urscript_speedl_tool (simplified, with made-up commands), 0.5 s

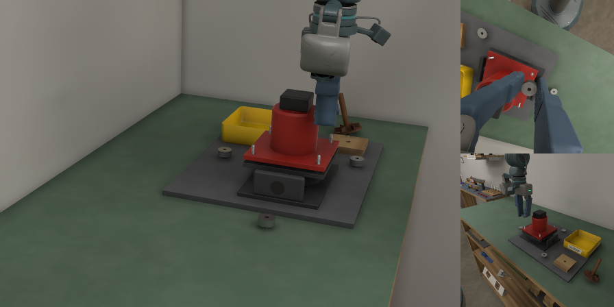R 162 331 1032, 1 100 0, -21 0 -98, 25. Camera 488, 1 36 93, 100 -4 0

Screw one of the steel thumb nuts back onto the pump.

speedl(in_tool([-0.001, 0.002, 0.105, 0.00, 0.00, 0.00]), a=5)
rq_move(254)
